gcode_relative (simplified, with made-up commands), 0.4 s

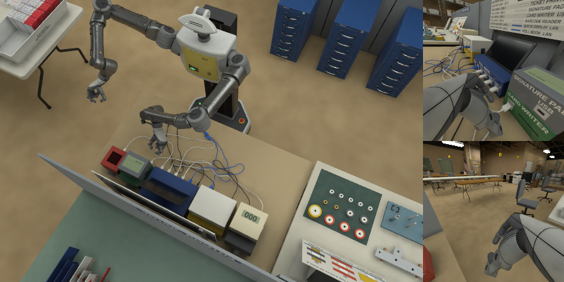R 555 -462 222, 46 26 -85, 50 -87 0, 10, tips 17 32 122, 18 70 123, 7 47 80, -11 43 71. L 642 -63 81, 62 -23 -75, -30 -95 4, 14, tips 16 -29 122, 18 -72 124, 7 -47 80, -11 -43 72. Base. Camera 1135 671 1838, -36 -23 -90, -45 89 -5

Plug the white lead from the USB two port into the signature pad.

T1 G91 G1 X0.0 Y0.0 Z0.0 A0.0 B0.0 C0.0 S9.8
T2 G91 G1 X-45.6 Y-10.6 Z9.2 A1.0 B-0.3 C-25.9 S13.9
